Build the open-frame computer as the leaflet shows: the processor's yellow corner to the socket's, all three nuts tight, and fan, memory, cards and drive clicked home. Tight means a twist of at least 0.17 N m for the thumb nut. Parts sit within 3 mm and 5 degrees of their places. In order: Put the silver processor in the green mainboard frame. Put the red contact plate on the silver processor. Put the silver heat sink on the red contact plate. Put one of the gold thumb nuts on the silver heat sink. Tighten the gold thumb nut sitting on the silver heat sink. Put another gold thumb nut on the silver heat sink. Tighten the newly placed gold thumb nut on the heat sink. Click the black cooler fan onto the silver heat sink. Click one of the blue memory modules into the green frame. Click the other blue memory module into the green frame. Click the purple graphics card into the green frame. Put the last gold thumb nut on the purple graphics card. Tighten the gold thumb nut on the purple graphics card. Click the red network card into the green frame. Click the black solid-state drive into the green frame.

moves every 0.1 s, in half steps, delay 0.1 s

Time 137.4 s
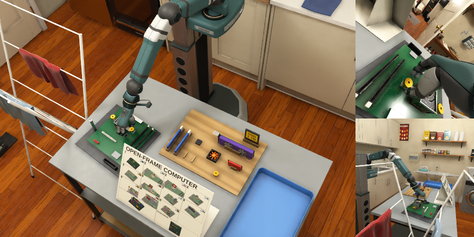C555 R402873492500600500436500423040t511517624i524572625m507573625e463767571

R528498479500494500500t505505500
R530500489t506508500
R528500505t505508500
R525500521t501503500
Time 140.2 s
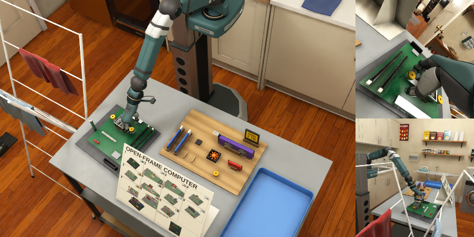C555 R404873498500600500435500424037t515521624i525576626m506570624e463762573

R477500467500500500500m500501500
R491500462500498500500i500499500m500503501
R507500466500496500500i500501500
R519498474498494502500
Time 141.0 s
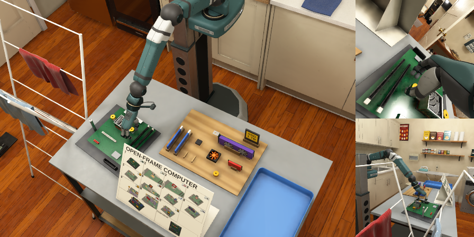C555 R408873490500600500438500421035t516522624i524572625m506572625e465765570

R523498529t499499500
R513500532
R495500530500504500500
R479502533500506500500
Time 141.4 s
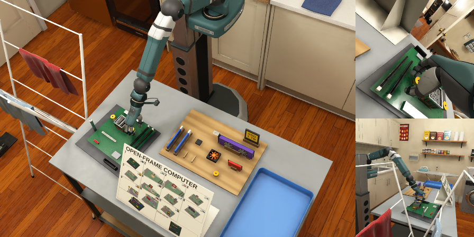C555 R411873495500600499438499422039t515521624i524572625m507579626e466760572

R467502535500508500500m499493499
R467502523m499489498
R466502503502504498500m499490498
R472500483i498491499m500497499
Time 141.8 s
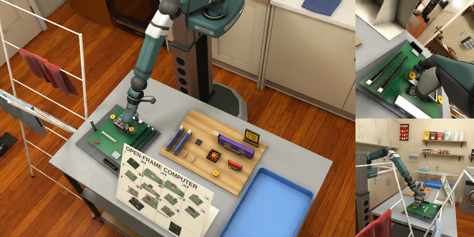C555 R404873498500600500435500424035t515521624i524574625m506570625e463762573

R477500467500500500500m500501500
R491500462500498500500i500499500m500503501
R507500468500496500500
R519498474500494500500i500502501
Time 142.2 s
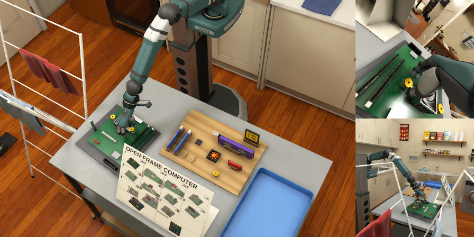C555 R402873492501600500436501423039t511517624i524571625m506572625e462767571

R527498479498494502500t504505500
R532500489t506508500
R528500505498498500500t505509500
R525500521t501503500
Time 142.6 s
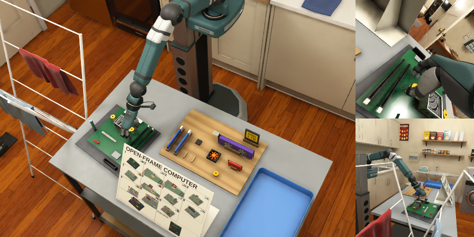C555 R408873491500600499438499421034t517523625i524573626m506572625e465765570

R523498529t499499500
R515500532
R497500530502504500500
R479502533502506498500m500496499
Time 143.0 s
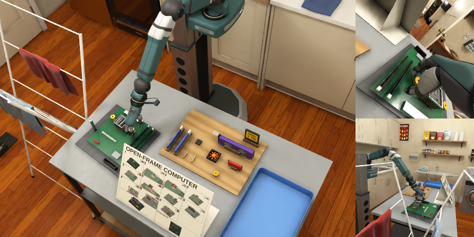C555 R411873495499600499438499422039t516522625i524573626m507579627e466760572

R467502535502508498500m499492499
R465502523500506500500m499488498
R466502503500504500500i498494499m499489498
R472500483i498491499m500497499
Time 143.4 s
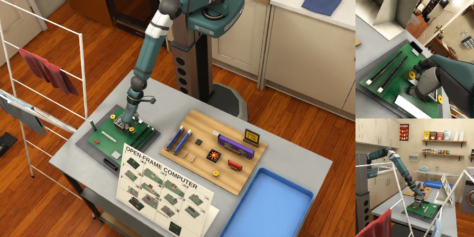C555 R404873499500600499435499424036t515521625i524576626m506570625e463762573

R477500467i499494499m500502500
R491500462500498500500i500499500
R507500466500496500500
R521498473500494500500i500502500m500501500
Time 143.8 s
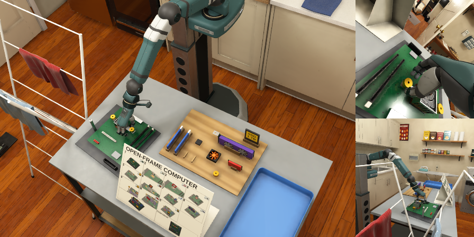C555 R402873492500600500436500423039t511517625i523571625m506571625e462767571

R529500479500494500500t504505499
R530500489t506508499
R528500505498498500500t504508499
R525498521t501502500
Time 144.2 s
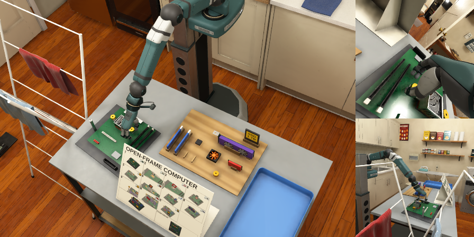C555 R408873490500600500438500421035t516522624i523573625m506572625e465765570

R523498529t499499500
R513500532
R497500532502502500500
R487502526502504500500
